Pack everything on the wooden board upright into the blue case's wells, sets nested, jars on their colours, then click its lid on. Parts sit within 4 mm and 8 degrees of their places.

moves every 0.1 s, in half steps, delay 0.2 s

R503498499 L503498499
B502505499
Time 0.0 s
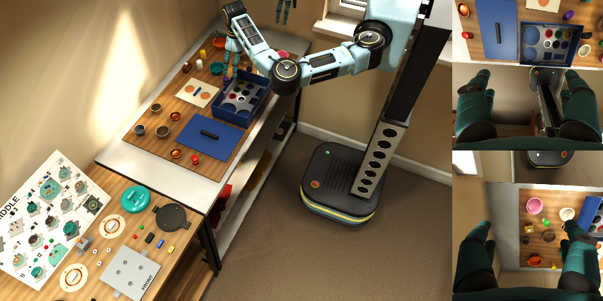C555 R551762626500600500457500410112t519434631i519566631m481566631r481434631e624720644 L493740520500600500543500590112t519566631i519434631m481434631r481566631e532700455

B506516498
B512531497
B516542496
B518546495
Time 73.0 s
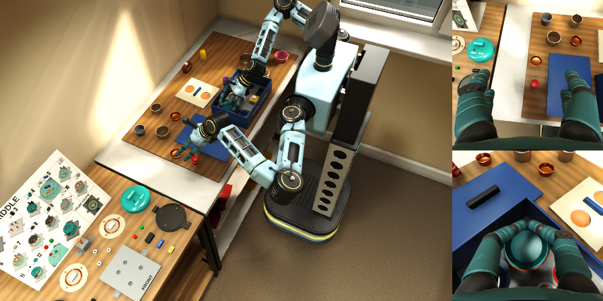C555 R475812532433571476466500594000t519492631i519508631m481544632r481450632e547738604 L446777453444579524539500592112t519566631i519434631m481434631r481566631e529749386

hold
Rr500500499
Rm500500499
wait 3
R502474501
R502448501
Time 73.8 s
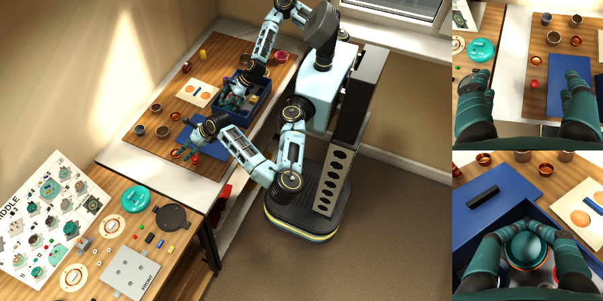C555 R475811532433571476466500594000t519492631i519508631m481546631r481448631e547737604 L446777453444579524539500592112t519566631i519434631m481434631r481566631e529749386

R502424501
R506418502e525438495
R513414512501502496500
R523416526502502492500r500501500
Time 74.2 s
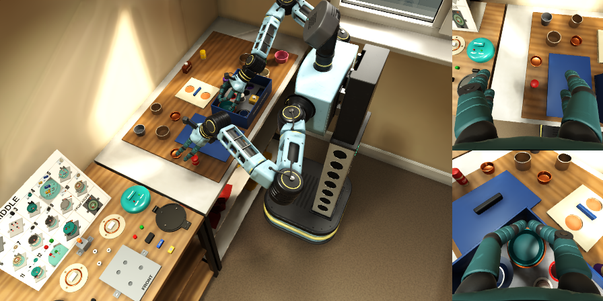C555 R475803532433571476466500594000t519492631i519508631m481546631r481448631e549733604 L446777453444579524539500592112t519566631i519434631m481434631r481566631e529749386

R543436549505502485500
R561462572507502477500
R574486591509502471500
R580500599511502466500
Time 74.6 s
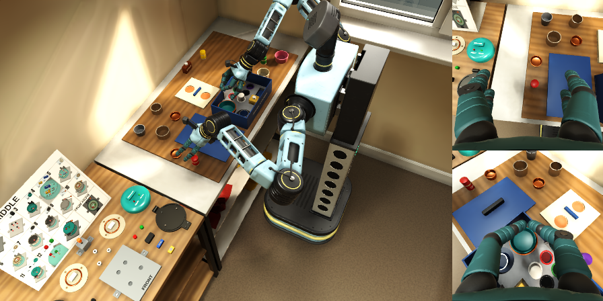C555 R478791536436574478467500594000t519492631i519508631m481546631r481448631e557721605 L446777453444579524539500592112t519566631i519434631m481434631r481566631e529749386

R582506599511502464500e578502539
R584508598511502464500e576508537
R584510598510504468500
R586510601508504473500
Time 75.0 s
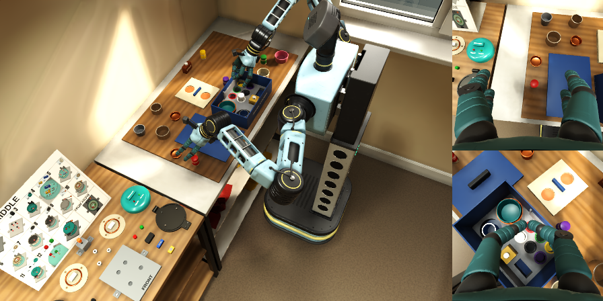C555 R493790555452586484468500595000t519492631i519508631m481546631r481449631e571719613 L446777453444579524539500592112t519566631i519434631m481434631r481566631e529749386

R585510602505504483500
R587510603e617574541
R587510601499502502500e638608535
R587512601499504510500e658628519
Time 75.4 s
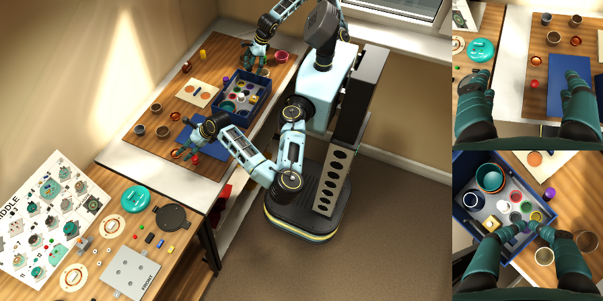C555 R508791572464592488470500595000t519492631i519508631m481546631r481449631e587724620 L446777453444579524539500592112t519566631i519434631m481434631r481566631e529749386

R589514604496504520500
R589512602494504525500
R589514602493504529500
R588514599492504531500
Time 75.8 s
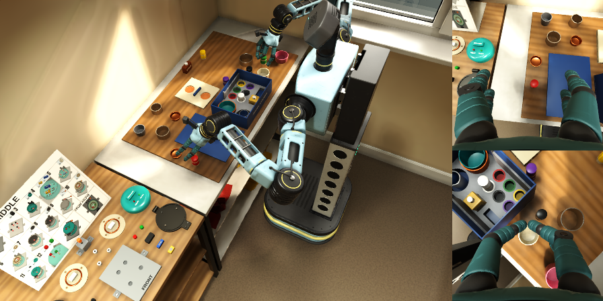C555 R522792590456589486471501596000t519492631i519508631m481546631r481449631e614745624 L446777453444579524539500592112t519566631i519434631m481434631r481566631e529749386

R587516601492504531500
R585518596493504529500e581598383
R575530582495504522500e552572403
R557544564497504516500
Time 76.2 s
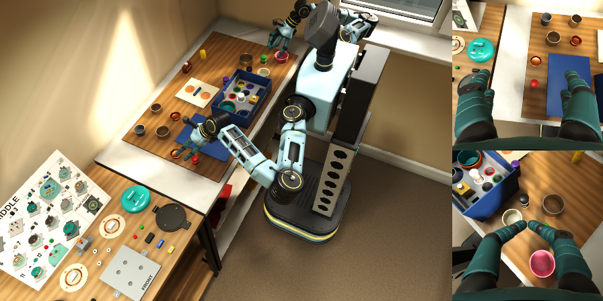C555 R537794607439577482473501596000t519492631i519508631m481546631r481449631e640772608 L446777453444579524539500592112t519566631i519434631m481434631r481566631e529749386

R535550541
R519544521499502504500
R508526507e509494490
hold
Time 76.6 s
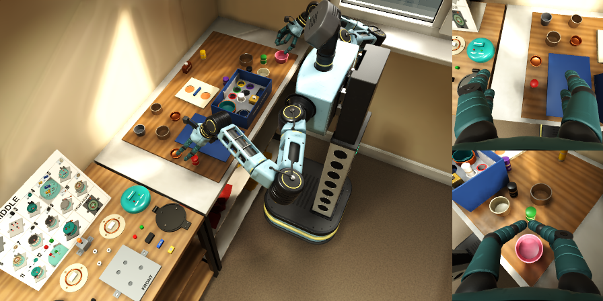C555 R545801618432570482474500597000t519492631i519508631m481546631r481449631e648782593 L446777453443579524539500592112t519566631i519434631m481434631r481566631e529749386

hold
hold
R500500500
hold
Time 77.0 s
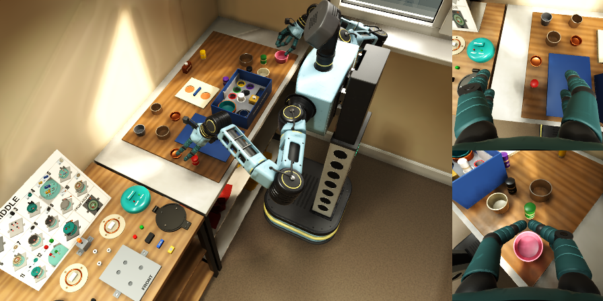C555 R546803618431570482475500597000t519492631i519508631m481546631r481449631e649781592 L446777453443579524539500592112t519566631i519434631m481434631r481566631e529749386

Rm500501500r500503500
hold
Rr500503500
Rm500501500r500502500
Rr500502500
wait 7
R500500500
hold
hold
R499520497e506488500
R499540497503500499500e511480499
R501554498e511478499
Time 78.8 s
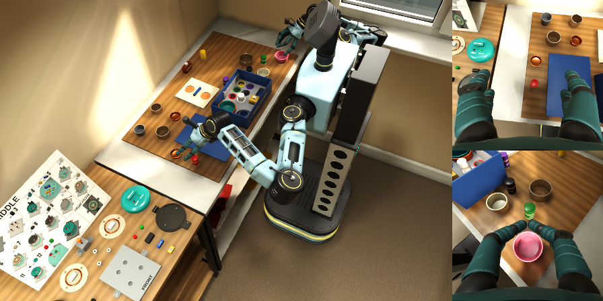C555 R546803618431570482475500597000t519492631i519508631m481547631r481453631e649781592 L446777453443579524539500592112t519566631i519434631m481434631r481566631e529749386

R503552499e511478499
R503544499e508480502
R501532498e505482504
R500520500e503488503
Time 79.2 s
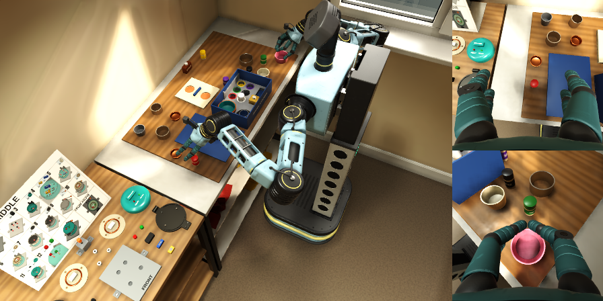C555 R546811618432571482475500597000t519492631i519508631m481547631r481453631e650778592 L446777453443579524539500592112t519566631i519434631m481434631r481566631e529749386

hold
R502502501
hold
hold
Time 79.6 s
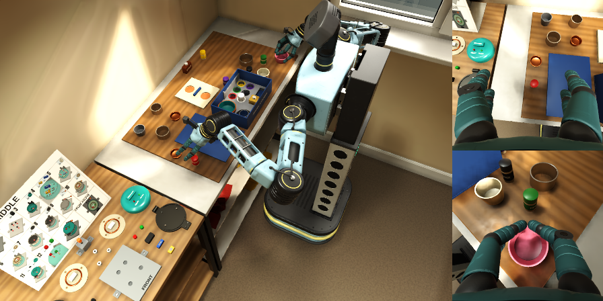C555 R545815618432571483475500597000t519492631i519508631m481547631r481453631e651775593 L446777453443579524539500592112t519566631i519434631m481434631r481566631e529749386

Rm500493500r500507500
hold
Rm500493500r500507500
Rm500493500r500507500
Rm500493500r500507500
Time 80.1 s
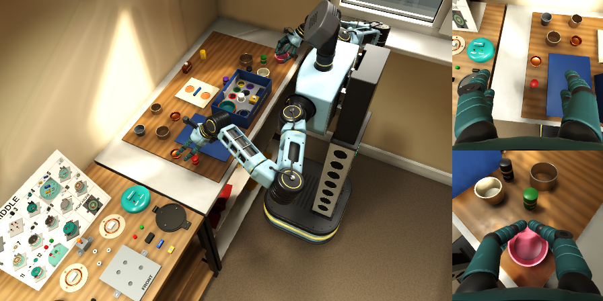C555 R546815618432571483475500597000t519492631i519508631m481542631r481458631e651775593 L446777453443579524539500592112t519566631i519434631m481434631r481566631e529749386

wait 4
R500468500
R501432498501500496500
R495398494503500490500e487484527
R488382486504500482500e479476548
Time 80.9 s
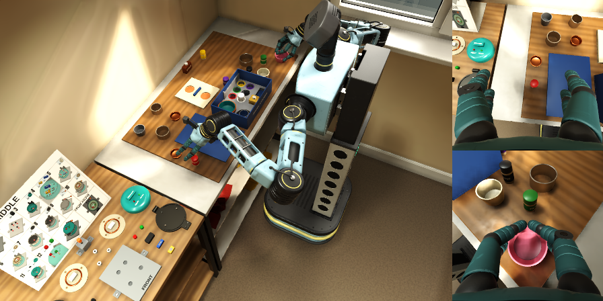C555 R546813618432571483475500597000t519492631i519508631m481540631r481459631e651775593 L446777453443579524539500592112t519566631i519434631m481434631r481566631e529749386

R471386466505500477500e458460573
R453402443507500473500e437444591
R433434420508500469500e412430604
R423462406508500467500
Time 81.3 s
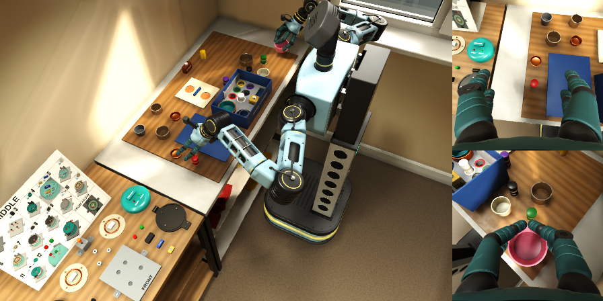C555 R543793614440579485475500597000t519492631i519508631m481540631r481459631e648771600 L446777453443579524539500592112t519566631i519434631m481434631r481566631e529749386

R416484400508500469500
R416494396507500473500
R414498395505500478500
R416498394503500484500
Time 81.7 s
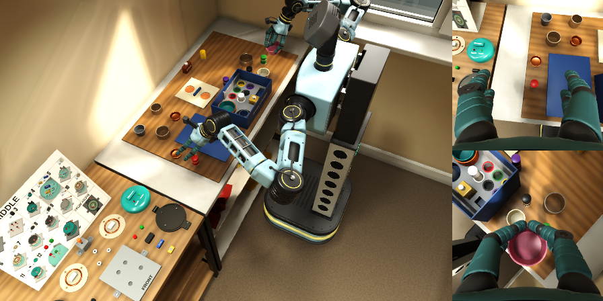C555 R530787599457590489475500597000t519492631i519508631m481540631r481459631e630756618 L446777453443579524539500592112t519566631i519434631m481434631r481566631e529749386

R416500396
R418500394499500502500e363438496
R418500394496500511500e379450485
R419500397493500521500e394460477
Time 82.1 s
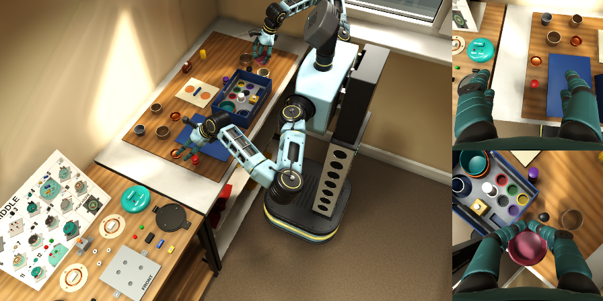C555 R515787581466594492476500597000t519492631i519508631m481540631r481459631e601741626 L446777453444579524539500592112t519566631i519434631m481434631r481566631e529749386

R419500397492500527500
R421500399492500533500
R421500399491500535500
R421500399490498537500
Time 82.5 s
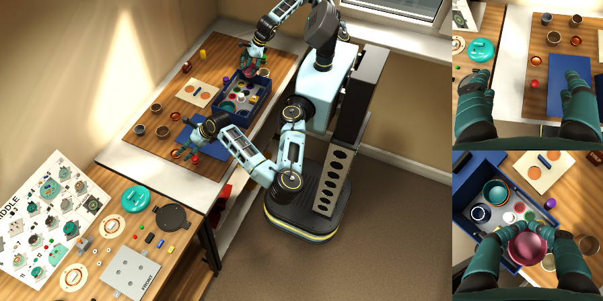C555 R500787562456589490476499597000t519492631i519508631m481540631r481459631e581733622 L446777453443579524539500592112t519566631i519434631m481434631r481566631e529749386

R419500397489498534500
R423500400490498532500e408506446
R432506411492500525500e416508446
R445514430494500519500e432514451
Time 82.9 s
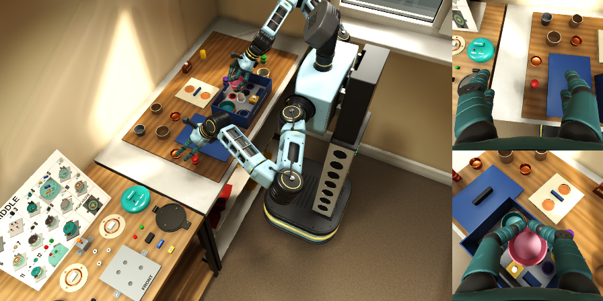C555 R487787547441580486476499597000t519492631i519508631m481540631r481459631e564731615 L446777453444579524539500592112t519566631i519434631m481434631r481566631e529749386

R464524455
R482528477498500508500
R493520496
hold
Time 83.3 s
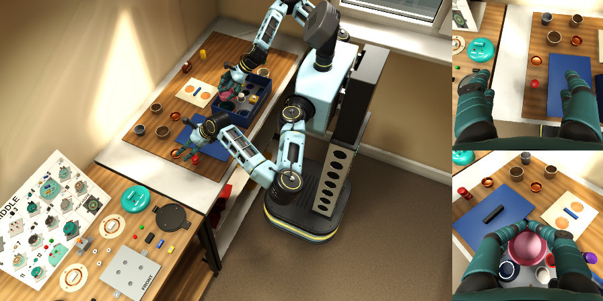C555 R476790532432572484476500597000t519492631i519508631m481540631r481459631e551733606 L446777453444579524539500592112t519566631i519434631m481434631r481566631e529749386

R501502503
hold
R502500501
hold
hold
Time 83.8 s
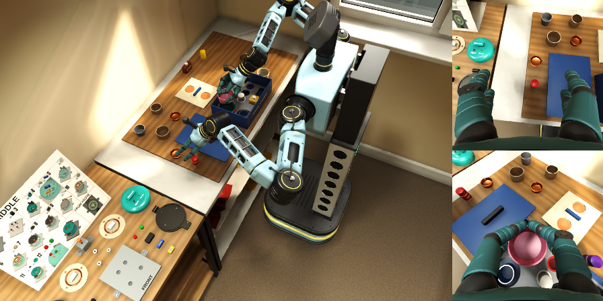C555 R475792532431571483476500597000t519492631i519508631m481540631r481459631e549735606 L446777453444579524539500592112t519566631i519434631m481434631r481566631e529749386

hold
hold
R503498503
hold
hold
R504498501
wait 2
R504512499
R506528500
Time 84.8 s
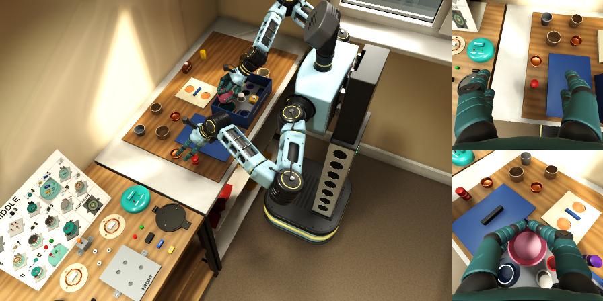C555 R475792532431571483476500597000t519492631i519508631m481540631r481459631e550735606 L446777453444579524539500592112t519566631i519434631m481434631r481566631e529749386

R506546500
R504554501
R502550501499500502500
R502544501
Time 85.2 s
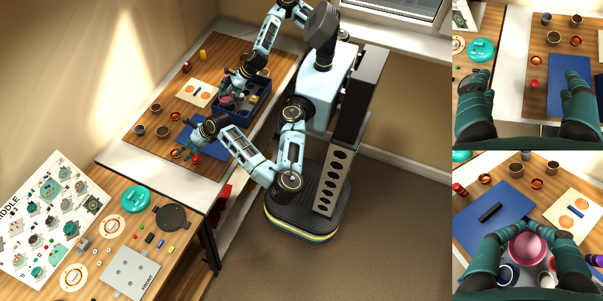C555 R476797532431571483476500597000t519492631i519508631m481540631r481459631e549737606 L446777453444579524539500592112t519566631i519434631m481434631r481566631e529749386

R504534501
R504528501
R504526501
R502524501
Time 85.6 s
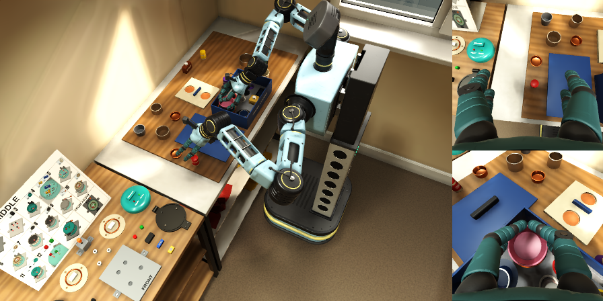C555 R475805532431570483476500597000t519492631i519508631m481540631r481459631e547743606 L446777453444579524539500592112t519566631i519434631m481434631r481566631e529749386

R502522501e495508496
R502518501
R504512501
hold
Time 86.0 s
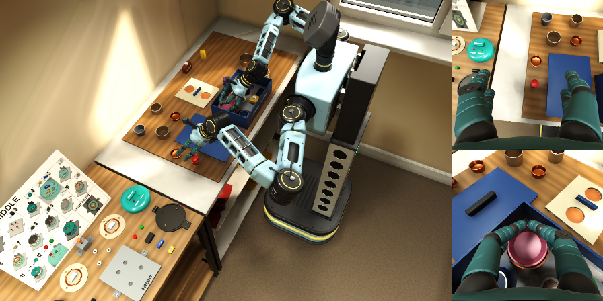C555 R475809532431570483476500597000t519492631i519508631m481540631r481459631e547746606 L446777453444579524539500592112t519566631i519434631m481434631r481566631e529749386

hold
R502498501
hold
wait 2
Rm500505500r500495500
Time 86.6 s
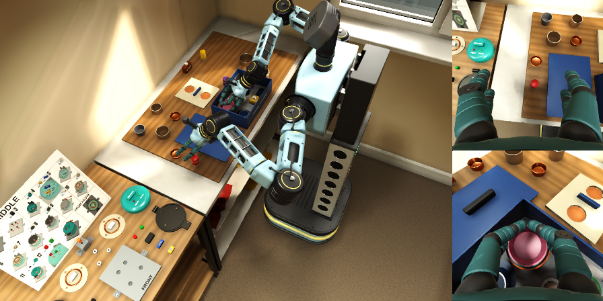C555 R475811532431570483476500597000t519492631i519508631m481540631r481459631e546746605 L446777453444579524539500592112t519566631i519434631m481434631r481566631e529749386

Rm500507500r500493500
hold
Rm500503500r500498500
Rm500499500r500501500
Rr500502500
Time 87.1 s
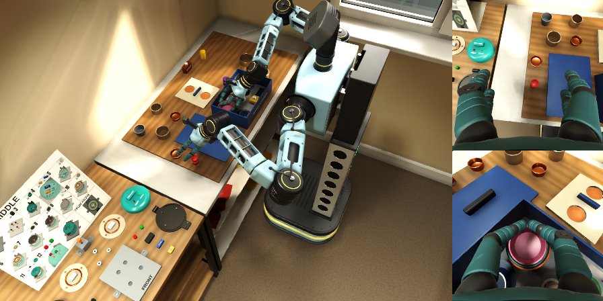C555 R475811532431570483476500597000t519492631i519508631m481546631r481453631e546746605 L446777453444579524539500592112t519566631i519434631m481434631r481566631e529749386

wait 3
R504470501
R505442504500498500500
R514416515500494500500
R528416532500492500500
R550434560500488500500
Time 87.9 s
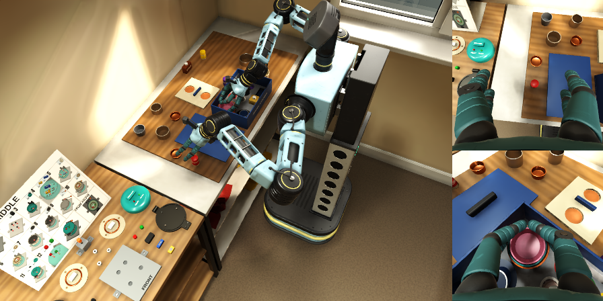C555 R476806532431570483476500597000t519492631i519508631m481545631r481455631e547744606 L446777453444579524539500592112t519566631i519434631m481434631r481566631e529749386

R570462585500484500500e614474570
R582484604500482500500
R589496610501482498500
R591500609501482498500
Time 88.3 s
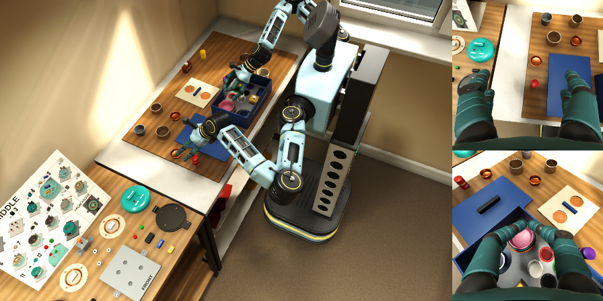C555 R483795541432570479470500595000t519492631i519508631m481545631r481455631e560737615 L446777453444579524539500592112t519566631i519434631m481434631r481566631e529749386

R591500609501482498500
R591500609501480498500
R589500608501480498500
R589502608499480497500
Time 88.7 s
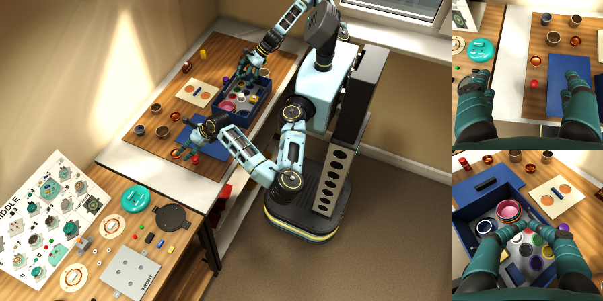C555 R498794560435571472460499591000t519492631i519508631m481545631r481455631e589740625 L446777453444579524539500592112t519566631i519434631m481434631r481566631e529749386

R587506603498482499500
R575522587500484500500
R559542567500486500500
R537550541501490498500
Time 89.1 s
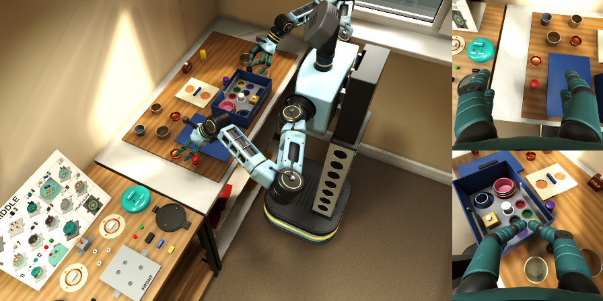C555 R513794579439571464449500586000t519492631i519508631m481545631r481455631e619752623 L446777453444579524539500592112t519566631i519434631m481434631r481566631e529749386

R520546523501494498500
R508530509
hold
hold
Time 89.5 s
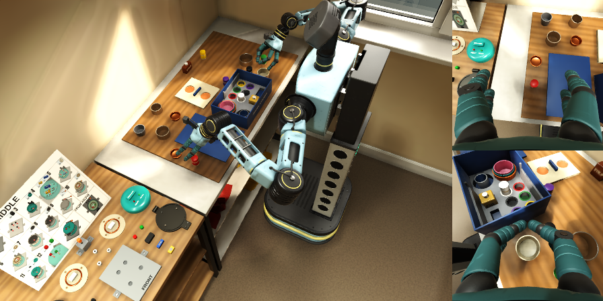C555 R521801587441570460443500582000t519492631i519508631m481545631r481455631e629758618 L446777453444579524539500592112t519566631i519434631m481434631r481566631e529749386

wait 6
R501500498
hold
hold
hold
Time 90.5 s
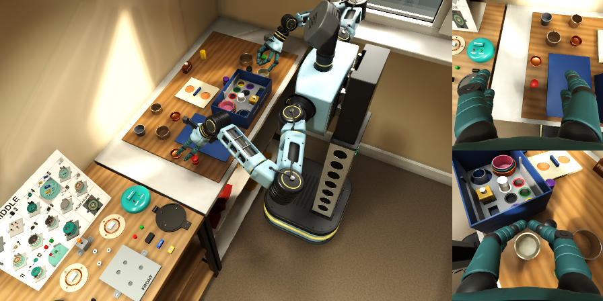C555 R521803588442571460443500582000t519492631i519508631m481545631r481455631e629758619 L446777453444579524539500592112t519566631i519434631m481434631r481566631e529749386

R503520499
R503538497500498500500
R503552497
R503552497
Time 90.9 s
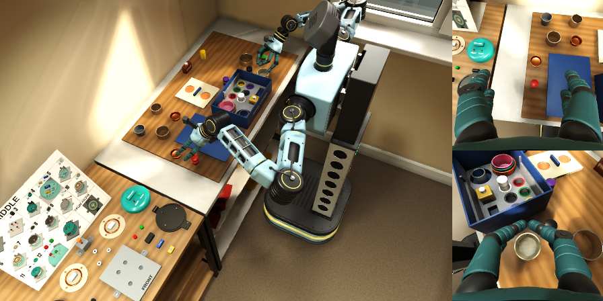C555 R521805588442571460443500582000t519492631i519508631m481545631r481455631e629758619 L446777453444579524539500592112t519566631i519434631m481434631r481566631e529749386

R503542499
R503532499
R502518501
hold
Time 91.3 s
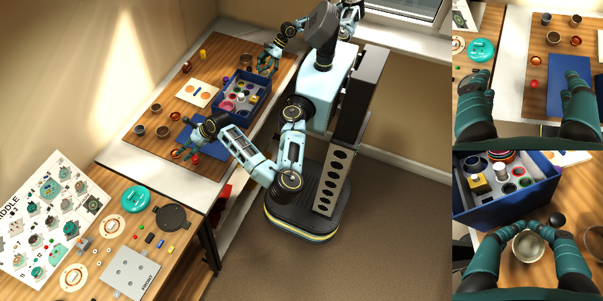C555 R521814587442571459443500582000t519492631i519508631m481545631r481455631e627757620 L446777453444579524539500592112t519566631i519434631m481434631r481566631e529749386

hold
hold
Rm500493500r500506500
Rr500507500
Rm500493500r500507500
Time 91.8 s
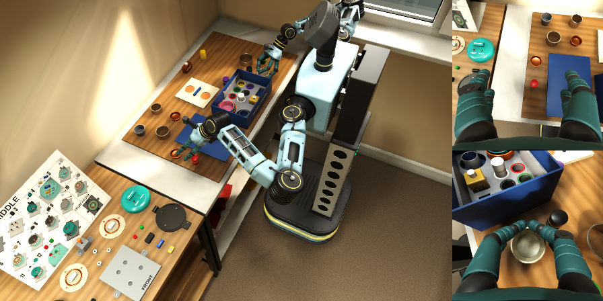C555 R521815587442571459443500582000t519492631i519508631m481545631r481455631e626757620 L446777453444579524539500592112t519566631i519434631m481434631r481566631e529749386

Rm500493500r500507500
Rm500493500r500507500
Rm500493500r500507500
hold
Rm500493499
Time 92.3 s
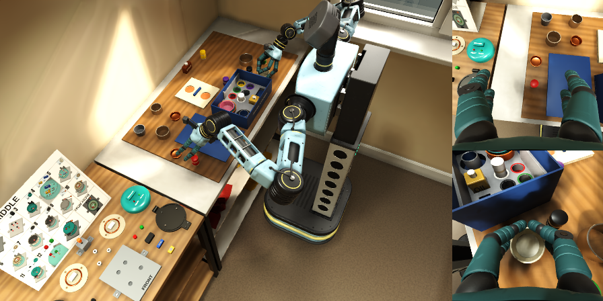C555 R521815587442571459443500582000t519492631i519508631m481536631r481463632e626757620 L446777453444579524539500592112t519566631i519434631m481434631r481566631e529749386

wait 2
R501468498r500507499
R501436498500502500500m500494500
R497402495500504500500
R493388487
R478388470500504500500
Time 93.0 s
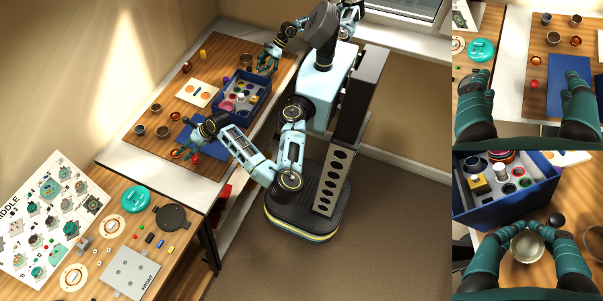C555 R521811587442571460443500582000t519492631i519508631m481536631r481463632e627757619 L446777453444579524539500592112t519566631i519434631m481434631r481566631e529749386

R462404448500504500500
R441432427500506500500
R430460411
R422482402499504502500
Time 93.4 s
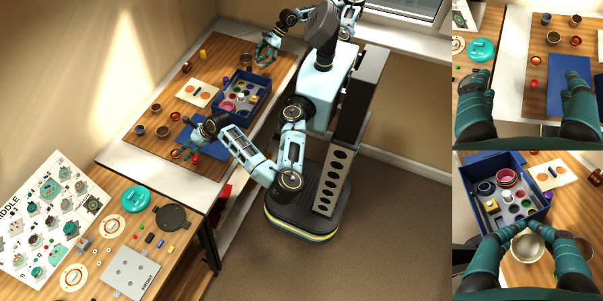C555 R518792583441571462445500584000t519492631i519508631m481536632r481464631e624754621 L446777453443579524539500592112t519566631i519434631m481434631r481566631e529749386

R421494399499506502500
R421498397e355444502
R421498397497506501500e351448486
R421498397497506501500e353454472
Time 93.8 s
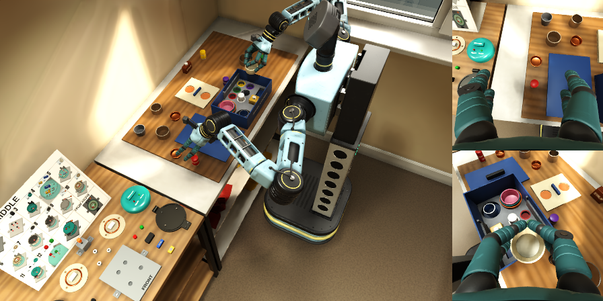C555 R504787567440572464448500585000t519492631i519508631m481536632r481464631e603745626 L446777453444579524539500592112t519566631i519434631m481434631r481566631e529749386

R421500397499506502500e358462459
R423500400
R424500402499504504500
R434506416
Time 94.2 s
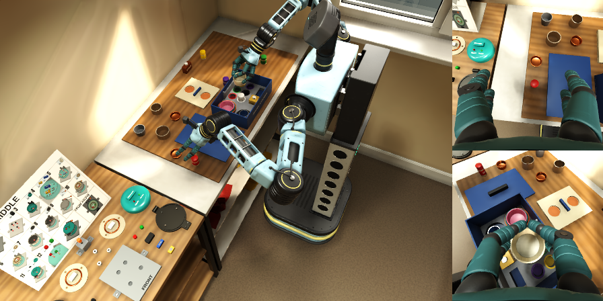C555 R490787549439572466451500587000t519492631i519508631m481536632r481464631e577736622 L446777453443579524539500592112t519566631i519434631m481434631r481566631e529749386

R448514431499504502500
R468524456
R484528478499502502500
R495522494
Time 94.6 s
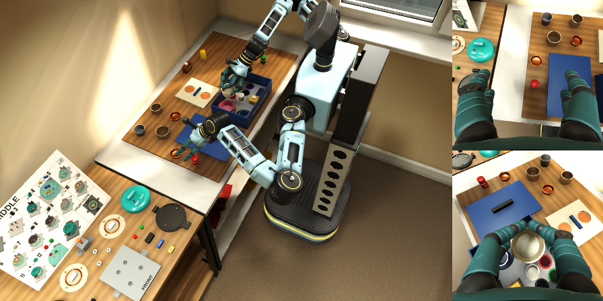C555 R478788534438572467453500588000t519492631i519508631m481536632r481464631e557734612 L446777453444579524539500592112t519566631i519434631m481434631r481566631e529749386

hold
hold
hold
R502500501
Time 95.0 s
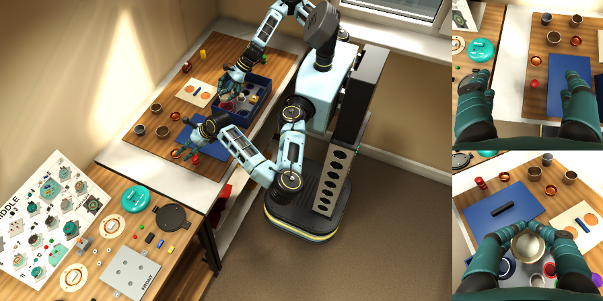C555 R475792531438571467454500589000t519492631i519508631m481536632r481464631e553737610 L446777453444579524539500592112t519566631i519434631m481434631r481566631e529749386

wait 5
R503498503
hold
hold
hold
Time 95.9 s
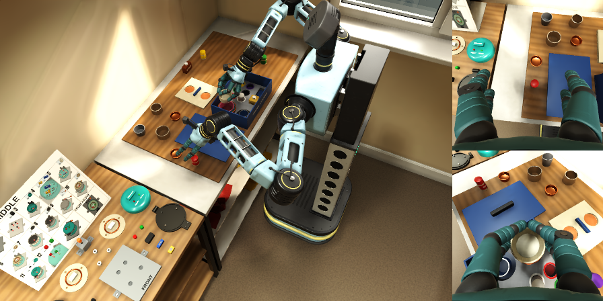C555 R475792531438571467454500589000t519492631i519508631m481536632r481464631e553737610 L446777453444579524539500592112t519566631i519434631m481434631r481566631e529749386

hold
R504514499
R504528499e494508498
R504548499
R504556501
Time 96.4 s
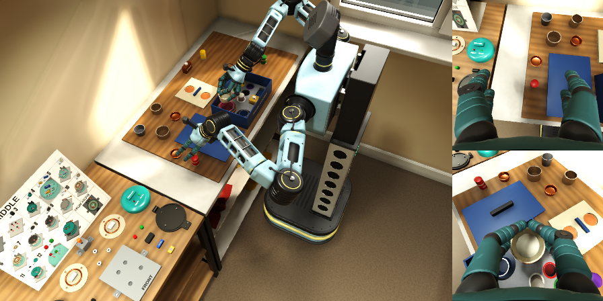C555 R475792531438571467454500589000t519492631i519508631m481536632r481464631e553737610 L446777453444579524539500592112t519566631i519434631m481434631r481566631e529749386

R504554501
R504544501
R504536501
R502532501
